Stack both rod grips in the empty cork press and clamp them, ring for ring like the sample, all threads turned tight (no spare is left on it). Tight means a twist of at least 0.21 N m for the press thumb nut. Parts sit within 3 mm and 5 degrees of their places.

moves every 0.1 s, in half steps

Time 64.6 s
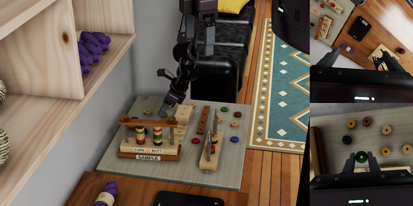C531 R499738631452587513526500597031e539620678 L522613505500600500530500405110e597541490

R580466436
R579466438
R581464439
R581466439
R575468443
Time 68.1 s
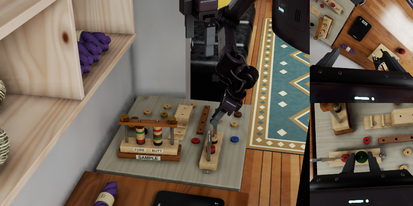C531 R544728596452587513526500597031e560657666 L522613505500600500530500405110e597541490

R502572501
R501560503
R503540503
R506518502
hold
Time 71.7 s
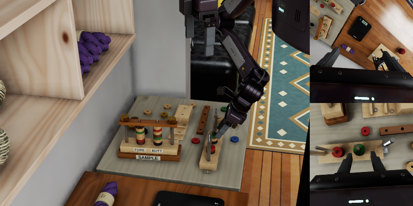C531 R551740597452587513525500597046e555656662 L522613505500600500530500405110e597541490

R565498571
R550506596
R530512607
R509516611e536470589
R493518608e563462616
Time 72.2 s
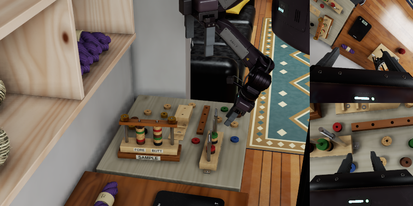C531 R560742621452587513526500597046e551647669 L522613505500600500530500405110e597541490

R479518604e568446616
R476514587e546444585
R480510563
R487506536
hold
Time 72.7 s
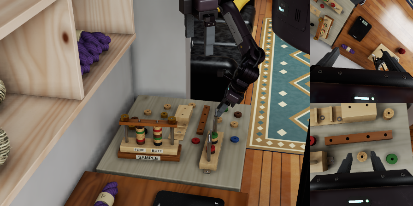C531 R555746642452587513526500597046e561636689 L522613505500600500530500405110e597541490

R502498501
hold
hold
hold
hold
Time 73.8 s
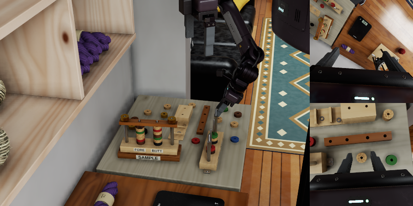C531 R554746642452587513526500597046e561636689 L522613505500600500530500405110e597541490

R503540497
R503540497
R503530497
R503514499
hold
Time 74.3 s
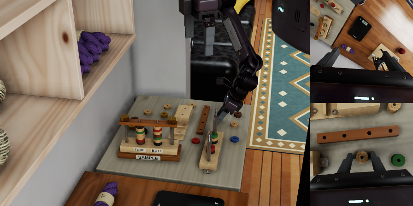C531 R554755642452587513526500597046e562641686 L522613505500600500530500405110e597541490

hold
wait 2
R503500499500500500460
R503500499500500500460
R503498499500500500460
R502498501500500500461
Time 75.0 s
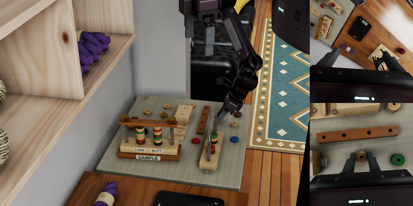C531 R555755642452587513526500597030e562641686 L522613505500600500530500405110e597541490

hold
hold
R502488490
R501468478
R502448460
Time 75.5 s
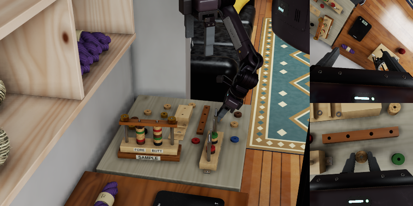C531 R554752640452587513526500597030e562640686 L522613505500600500530500405110e597541490

R506436435
R511432420
R513430414
R515440424e420532392
R513458445e413512382
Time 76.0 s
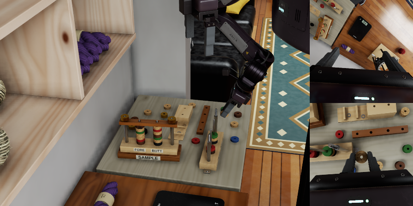C531 R557733619452587512525500597030e550645671 L522613505500600500530500405110e597541490

R506468461e424492402
R506470466e450474450
R508470466e470472485
R505462452e486484498
R498452429e501500503
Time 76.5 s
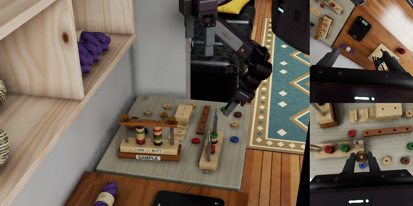C531 R557724607452587513525500597030e536640656 L522613505500600500530500405110e597541490

R479454413e521520511
R460468411
R442484416
R433492423497498501500
R441498440
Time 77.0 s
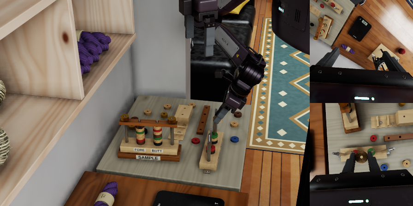C531 R544718584452587513525500597030e544649656 L522613505500600500530500405110e597541490

R458500460
R477498477
hold
hold
hold
hold
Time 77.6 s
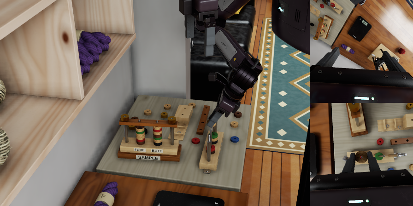C531 R539718580452587512525500597030e547653654 L522613505500600500530500405110e597540490

hold
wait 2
R504510502
R504520500
R504520500
R504520500
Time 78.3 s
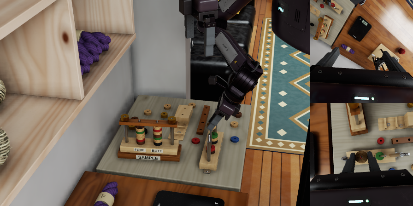C531 R540722580452587512525500597030e549654654 L522613505500600500530500405110e597540490

R502532501500500500500
R504550502
R504566502
R505574504
R505560504e554534495
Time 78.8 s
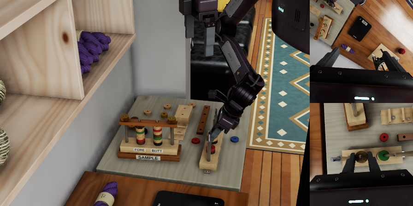C531 R540737580452587513525500597030e560662654 L522613505500600500530500405110e597540490

R506540502
R504520502500500500500
hold
hold
hold
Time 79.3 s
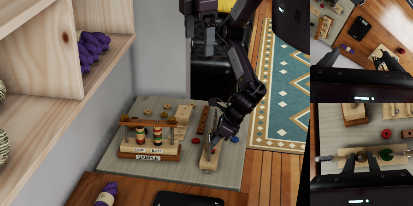C531 R540743581452587513525500597030e565665653 L522613505500600500530500405110e597541490

hold
hold
R502498501500500500516
hold
hold
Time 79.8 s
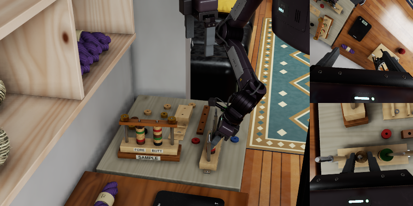C531 R540743581452587513525500597030e565665653 L522613505500600500530500405110e597541490

hold
hold
hold
R504496500
R523490497
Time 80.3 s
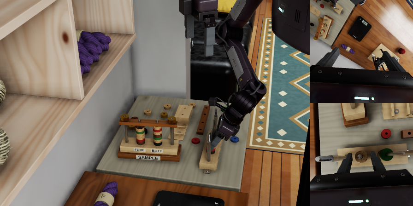C531 R541742581452587513525500597046e565665653 L522613505500600500530500405110e597541490

R542486498
R558486523
R566488550
R556498576
R544506591
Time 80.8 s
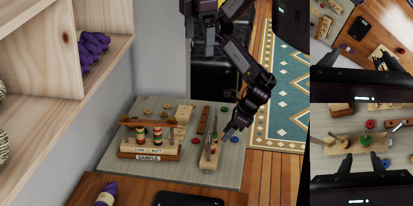C531 R555740592452587512525500597046e555659654 L522613505500600500530500405110e597541490

R538508595
R536508594e492476534
R536508594e497478532
R539508593e499480532
R537508592e506482533
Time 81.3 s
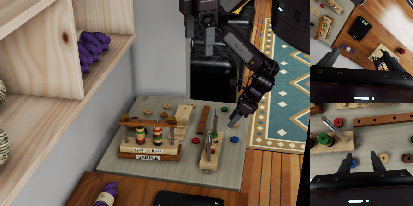C531 R564743618452587512525500597046e552652663 L522613505500600500530500405110e597541490

R539508593e514486539
R539508593e534486558
R539508593e553482575
R535508591e560472578
R533506581e557468570
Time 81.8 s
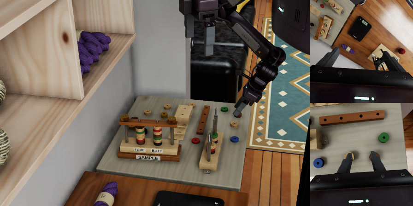C531 R573745643452587513525500597046e562647680 L522613505500600500530500405110e597541490

R524504560e543472551
R516502539e528480532
R507500518e513488514
Re505498504
hold
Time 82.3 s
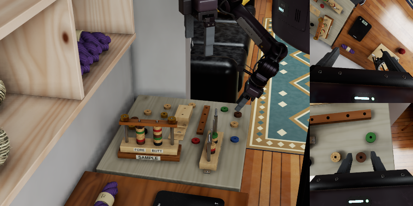C531 R576746651452587513525500597046e568643688 L522613505500600500530500405110e597541490

hold
R503520497e510508498
R502542496499502502500e518516494
R501540498e514516493
R501528498
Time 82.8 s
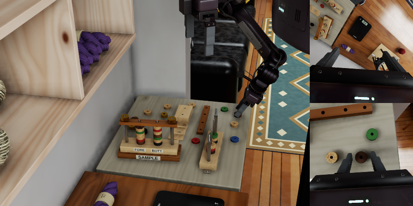C531 R576753651451586513526500597046e571645687 L522613505500600500530500405110e597541490

R502516496
hold
R503498499
hold
hold
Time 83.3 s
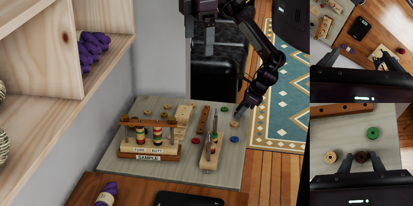C531 R576755650452587513526500597046e571646686 L522613505500600500530500405110e597541490

Re518496510
Re535492519
Re543492521
R503500499e541492520
Re542492518
